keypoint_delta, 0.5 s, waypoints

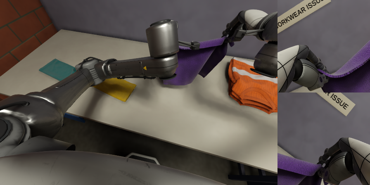R 344 251 425, 9 90 43, 17 -43 88, 0, tips 18 46 133, 28 61 135, 6 61 135, -11 55 131. L 137 294 456, 24 88 41, -13 45 -89, 0, tips 19 -51 132, 22 -63 137, 5 -58 134, -11 -54 131. Base. Head 12 55. Camera 1436, 0 82 57, 100 0 0

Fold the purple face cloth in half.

R490521483499502496500503496t503528487i494482492m499490496r500500500 L498476495464506501467507501t503475486i499524489m500508496r500500500 B500500500 E500500
